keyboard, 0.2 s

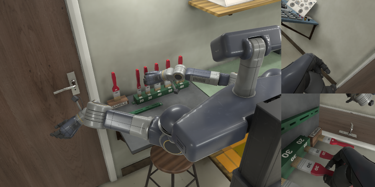R -19 817 1213, -38 47 80, -90 1 -43, 2, tips 11 35 123, 16 59 126, 7 45 63, -10 43 56, -22 42 51. L -488 841 851, -86 44 24, 24 -4 97, 18, tips 15 -24 125, 16 -70 126, 6 -44 74, -10 -40 66, -21 -39 59. Base. Camera 959, -4 60 80, 100 7 0

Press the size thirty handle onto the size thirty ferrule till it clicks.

R> a1 r5 w1 z2 thumb -2 -12 2 index -2 10 3 L> x1
